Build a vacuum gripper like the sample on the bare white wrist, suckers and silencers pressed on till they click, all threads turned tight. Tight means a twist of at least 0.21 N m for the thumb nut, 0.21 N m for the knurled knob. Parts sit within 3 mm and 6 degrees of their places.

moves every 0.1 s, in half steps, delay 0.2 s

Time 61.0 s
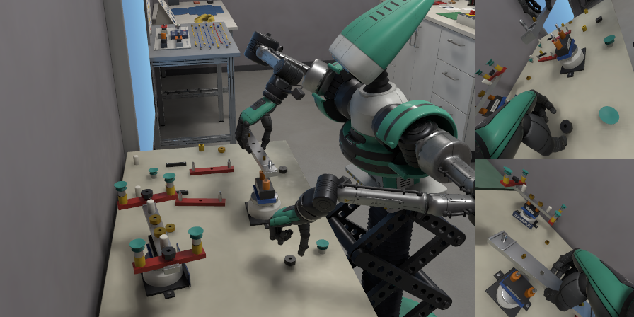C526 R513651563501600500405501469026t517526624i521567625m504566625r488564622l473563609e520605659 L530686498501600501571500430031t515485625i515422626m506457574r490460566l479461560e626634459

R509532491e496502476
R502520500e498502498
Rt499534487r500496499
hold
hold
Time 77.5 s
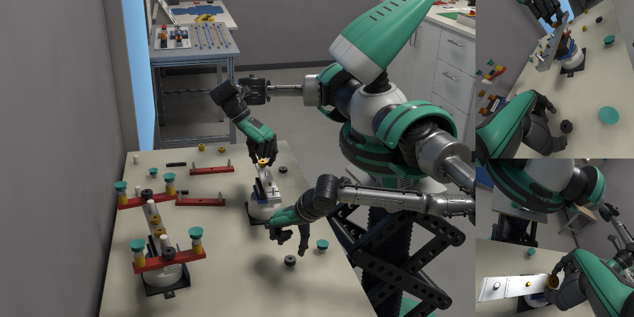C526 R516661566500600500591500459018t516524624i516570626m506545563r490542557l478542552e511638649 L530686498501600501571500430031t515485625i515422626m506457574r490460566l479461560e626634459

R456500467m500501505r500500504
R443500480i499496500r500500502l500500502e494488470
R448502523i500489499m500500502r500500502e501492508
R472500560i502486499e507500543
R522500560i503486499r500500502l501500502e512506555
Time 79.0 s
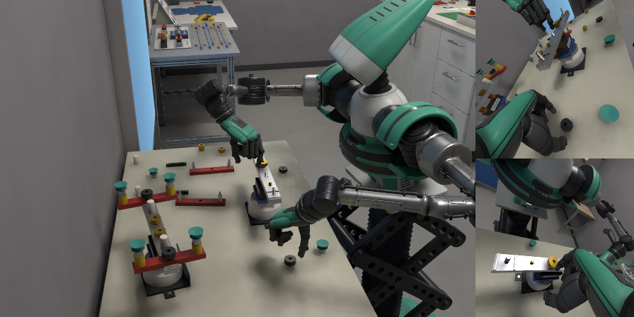C526 R504661567500600500591500458025t515520624i513577626m506543574r490541567l478539560e511637648 L530687497501600501571500430031t515485625i515422626m506457574r490460566l479461560e626634459

R511500447i500503500
R467502448i500504500
R442502470i498502500
R445502520
R470500560i500487499e507496543
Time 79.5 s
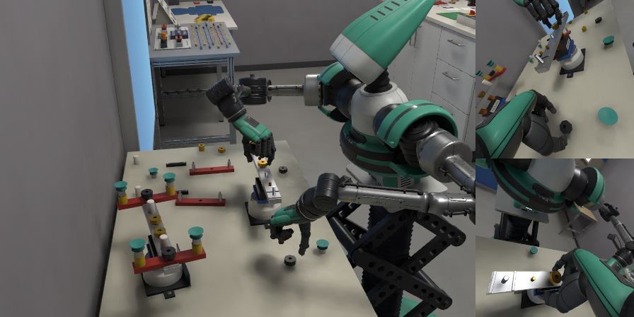C526 R513661565500600500592499460027t515520624i517581626m506543574r490541567l478539560e511638647 L530686499501600501571500430031t515485625i515422626m506457574r490460566l479461560e626634459

R522500560i503486499e512500557
R568500535i502492499e511504545
R553498481i501500500
R509500446i500503501
R467500446
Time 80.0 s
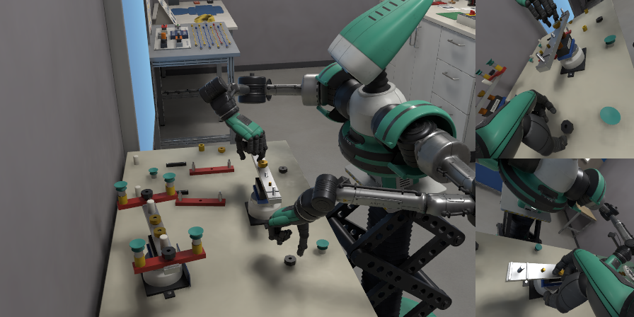C526 R511661572500600499591500459021t515520624i515570625m506543574r490541567l478539560e512638654 L530686499501600501571500430031t515485625i515422626m506457574r490460566l479461560e626634459

R444502472i498501500
R444504522
R468502560i500488499
R522500560i503487499e512502557
R568500533i502492499e511502545
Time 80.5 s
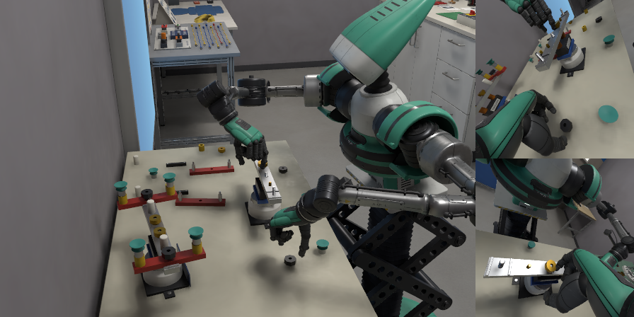C526 R507661564501600499591499459028t515520624i513583626m506543574r490541567l478539560e510637646 L530687498501600501571500430031t515485625i515422626m506457574r490460566l479461560e626634459

R553496481i501500500e500498498
R509498446i500503501e489496457
R467502448i499504501e487494447
R444502472i498501500e492494463
R445502520i499492499e502496504
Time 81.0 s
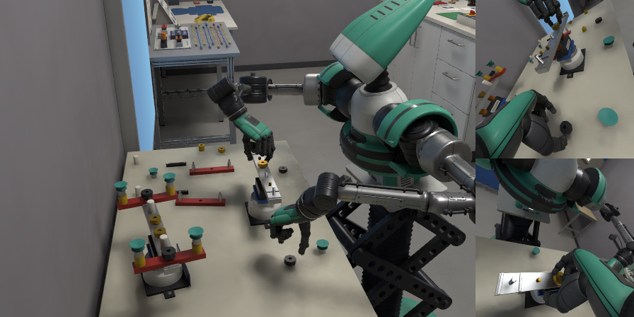C526 R514661568500600500592500460023t515520624i517573625m506543574r490541567l478539560e511637650 L530686499501600501571500430031t515485625i515422626m506457574r490460566l479461560e626634459

R470502560i500488499
R522500560i502487499
R566500532i502493499
R551498481i501500500
R512500445i500503501
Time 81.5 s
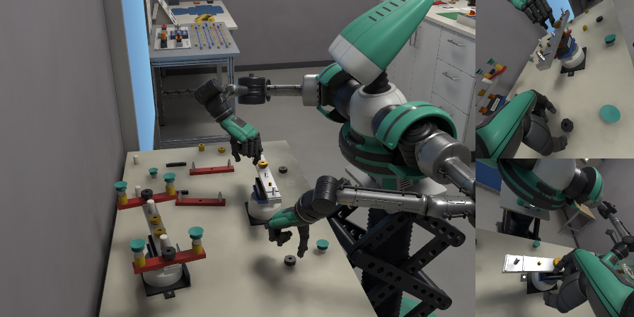C526 R507662571501600500591499459022t515520624i515571625m506543574r490541567l478539560e511638652 L529687498501600501571500430031t515485625i515422626m506457574r490460566l479461560e626634459

R476502436e488488443
R461502447i498502500
R488502467i498495499
R527500488
R539496513i500499500
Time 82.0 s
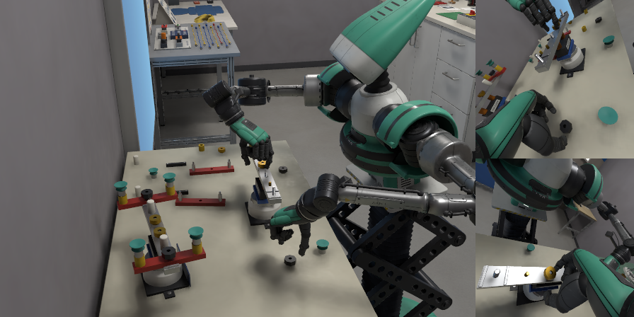C526 R511662562500600500592500460024t515520624i515576626m506543574r490541567l478539560e510637644 L530686498501600501571500430031t515485625i515422626m506457574r490460566l479461560e626634459

R530496528
R515498523
hold
hold
hold
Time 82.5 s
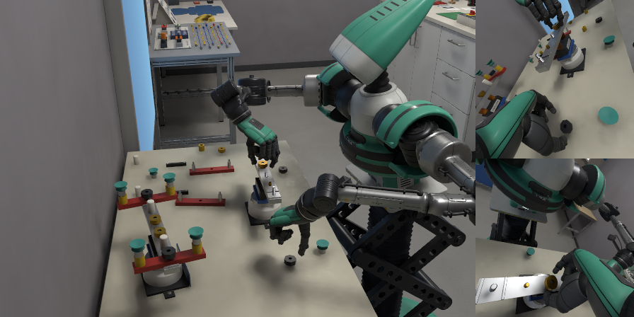C526 R517661564500600500591500459023t515520624i515574625m506543574r490541567l478539560e511638648 L530686499501600501571500430031t515485625i515422626m506457574r490460566l479461560e626634459

R500498500t500502500i500498500
R498496500t500505500i500495500
hold
R500500500t500504500i500495500
Rt500504500i500495500
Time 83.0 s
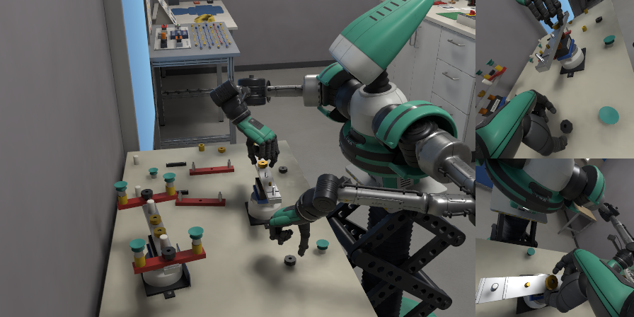C526 R516661564500600500591500459021t515522624i515572625m506543574r490541567l478539560e511638648 L530686499501600501571500430031t515485625i515422626m506457574r490460566l479461560e626634459

Rt500504500i500495500
R500500500t500504500i500495500
R500500500500502500500t500501500i499500500
R500500500500510500500t501512497i502486496m500500499r500500498l501500499
R500500500500520500500t502525491i504474490m500500497r500500497l501500497
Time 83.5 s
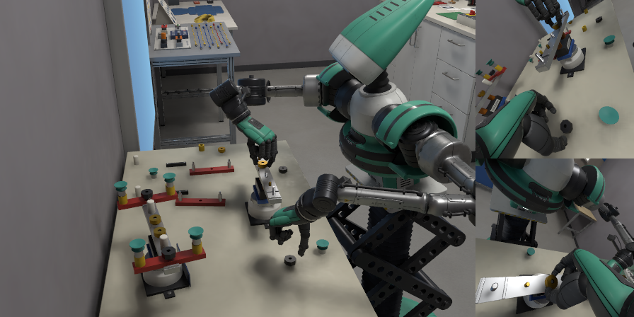C526 R516661564500600500591500459012t515528625i515566626m506543574r490541567l478539560e511638648 L530686498501600501571500430031t515485625i515422626m506457574r490460566l479461560e626634459

R500500500500526500500t504535484i507465483
R500498500500528500500t504534485m500500497r500500497l501500497
R500498500500526500500t505535485i507465483m500500497r500500497l501501497e506492526
R498498500498526500500m500500497
R498498500498526500500t508535484m500500497r500500497l500500498
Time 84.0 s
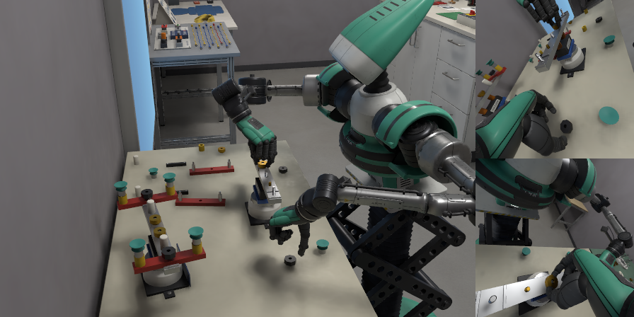C526 R517661564500600500583500444009t513530624i515564625m506544571r490540563l479539557e511638652 L530686499501600501571500430031t515485625i515422626m506457574r490460566l479461560e626634459

R498498500500528500500m500500497l500500498
R498500500500528500500
R498498498500528502500t511535484i506466483m500500497r500501497l500501498
R498498500500528502500
R496498500500528500500 L500500500
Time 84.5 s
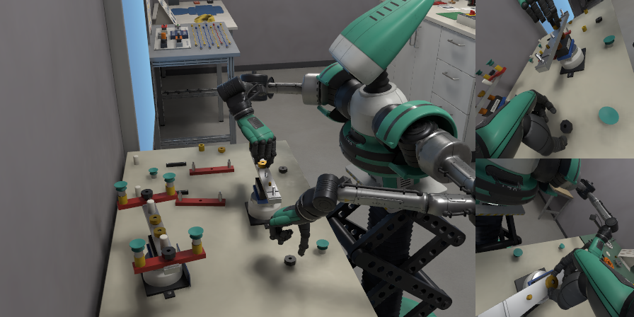C526 R517661564501600500568499427009t510530624i516563625m507544566r490540559l479540553e513637658 L530686499501600501571500430031t515485625i515422626m506457574r490460566l479461560e626634459

R496498500500528500500t513535484i506467484m500501498r500501499l500501499
R498498500500526500500
R496498500500520500500
R496498500500514502500t513535484r500501499l500501500
R496498500500512502500
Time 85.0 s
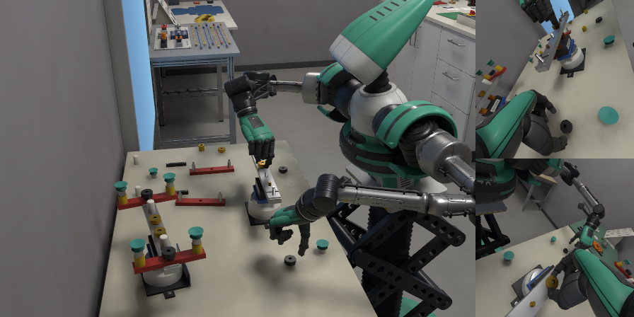C526 R517661564501600500549500413009t510530624i516563625m507545563r490542557l478541551e514637663 L530686499501600501571500430031t515485625i515422626m506457574r490460566l479461560e626634459

R496498500500512502500e503490508
R496498500500510500500t514536483
R496498500500510500500
R496498500500510500500
R498498500500510502500
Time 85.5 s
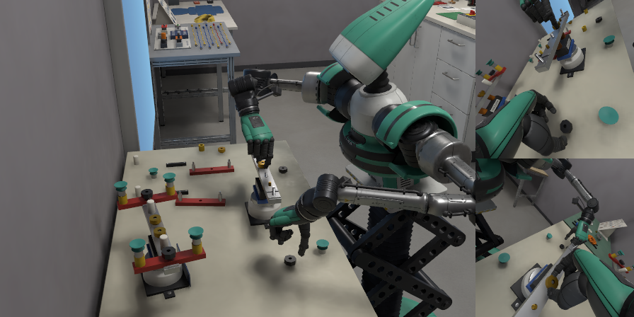C526 R517661564500600500540500409010t511530624i516563625m507545563r490543556l478542551e515635665 L530686499501600501571500430031t515485625i515422626m506457574r490460566l479461560e626634459

R500500500500498500500
Rt515536483
hold
hold
hold
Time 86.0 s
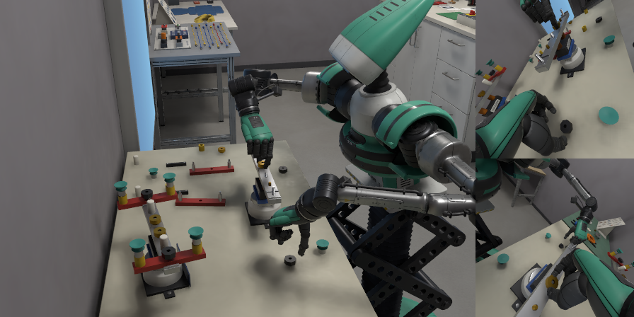C526 R517661564501600500539500408010t511530624i516563625m507545563r490543556l478542551e515636665 L530686499501600501571500430031t515485625i515422626m506457574r490460566l479461560e626634459

R500498500t511526491i504476491
Rt504508498i501493498
Rt500499500i499500500
Rt500499500i499501500
Rt501499500i500502500
Rt501498500i500502500
Rt502493500i500506500m500499502r500499502l500499501
R500494500t502489500i499511500m500499506l501498503
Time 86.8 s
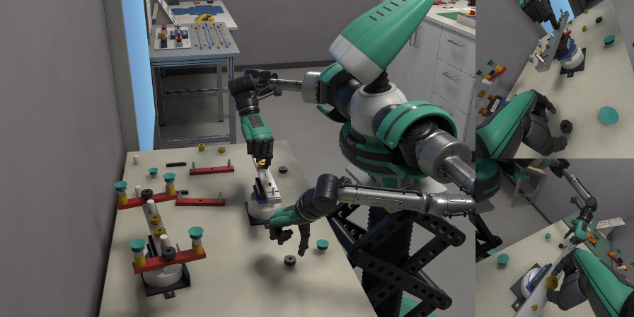C526 R517661564501600500539500408014t511527624i516566626m507545563r490543556l478542551e515635665 L530686499501600501571500430031t515485625i515422626m506457574r490460566l479461560e626634459

R500476502t502491500m500499508r500498506l501498506
R500456504t502495500m500499507r500499504l500500504
R497442518i500501500m500500505l500500502
R490440535500502500500t501500500r500500502l500500502
R480458567500504500500m500501502
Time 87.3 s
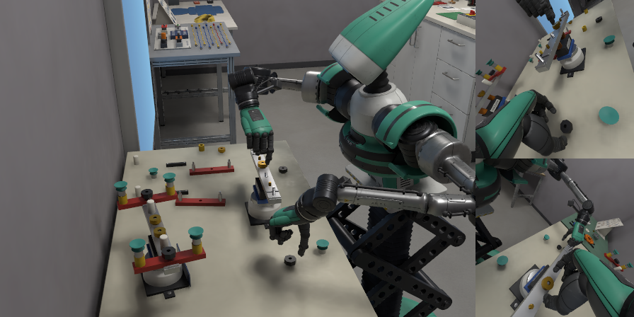C526 R516655565501600500539500408029t514516624i515577626m507543571r490541562l478540556e515634665 L530686499501600501571500430031t515485625i515422626m506457574r490460566l479461560e626634459

R474482595r500500502e538498567
R471504608500502500500r500500502l500500501e551506579
R469516610500504500500r500500502
R469524610r500500502
R469530610502504500500l501499501
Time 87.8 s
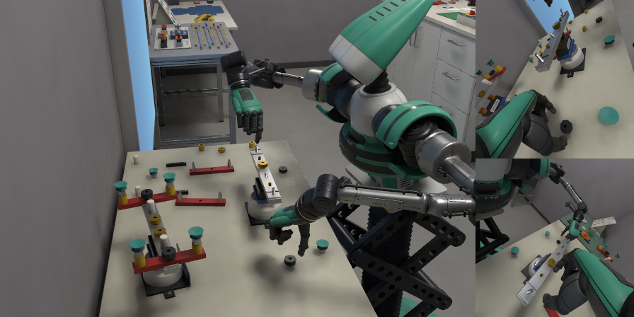C526 R509649585500600499536499407029t515516624i515577626m507544574r490540564l478540558e522632678 L530686499501600501571500430031t515485625i515422626m506457574r490460566l479461560e626634459

R469532608
R469534608502502500500
R469534608502502498500
R469536608502504498500
R471536606502504500500
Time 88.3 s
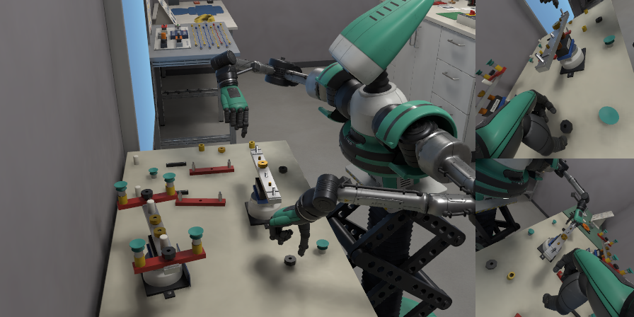C526 R499657613500600499533499406029t515516624i515577626m507544574r490540566l479539559e537636695 L530686499501600501571500430031t515485625i515422626m506457574r490460566l479461560e626634459

R471538606
R471540604500504500500
R469542604500504500500
R471546602
R472550598502502500500
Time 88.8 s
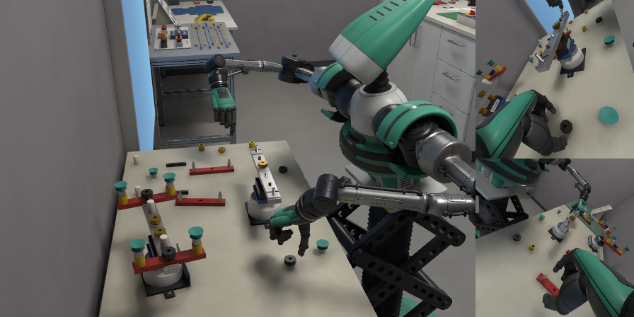C526 R490667640500600499530499404029t515516624i515577626m507544574r490540566l479539559e549636703 L530686499501600501571500430031t515485625i515422626m506457574r490460566l479461560e626634459

R477556583502504500500
R482558565
R490552537
R495542514
R500524502
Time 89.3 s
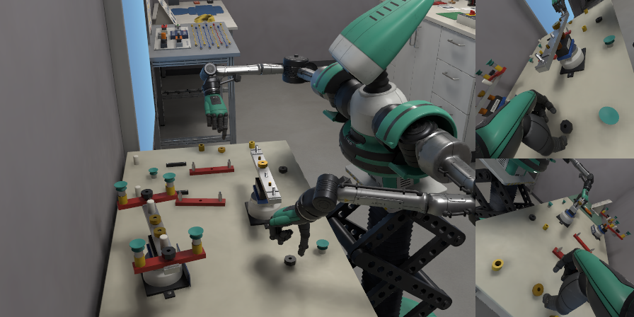C526 R483681662500600499527499404029t515516624i515577626m507544574r490540566l479539559e553636704 L530686499501600501571500430031t515485625i515422626m506457574r490460566l479461560e626634459

hold
hold
hold
R498516498t500503500i500497500
R498536496500500502500t500505500i500494500
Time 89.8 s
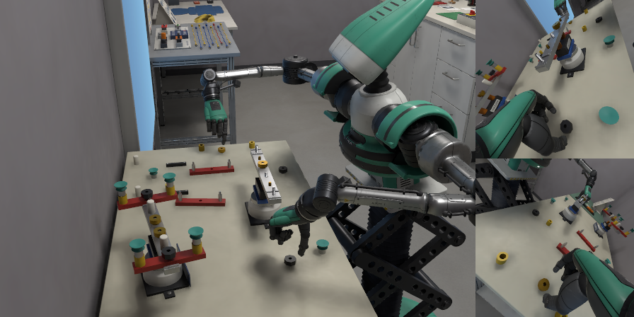C526 R483686663500600499528499404029t515516624i515577626m507544574r490540566l479539559e553637704 L530686499501600501571500430031t515485625i515422626m506457574r490460566l479461560e626634459

R500546496i500494500
R502540500t500504500i500494500
R500526500t500504500i500494500
R500514500i500494500
Rt500504500i500494500
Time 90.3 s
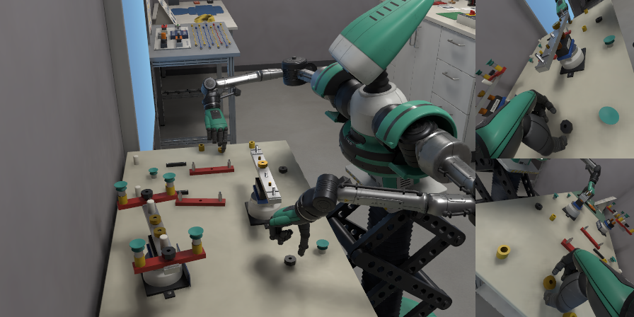C526 R482694662499600499528500404020t515522624i515570626m507544574r490540566l479539559e552638704 L530686499501600501571500430031t515485625i515422626m506457574r490460566l479461560e626634459

Rt500504500i500494500
Rt500504500i500493500
Rt500501500i500497499
Rt501507498i502491497m500500499r500500499l500500499
Rt501514496i502486495m500500497r500500497l500500497
